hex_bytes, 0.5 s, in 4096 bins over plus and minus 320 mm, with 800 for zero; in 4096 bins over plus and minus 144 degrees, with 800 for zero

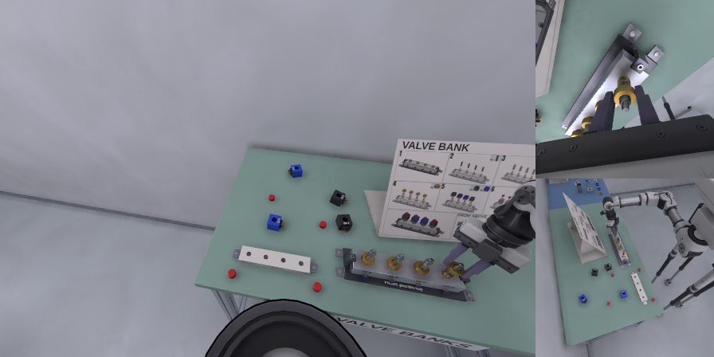R 465 530 210, -19 97 -15, 63 0 -78, 31. Base. Camera 615, 0 72 69, 100 0 0

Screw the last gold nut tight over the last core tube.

81D8018758008008009B1800800800
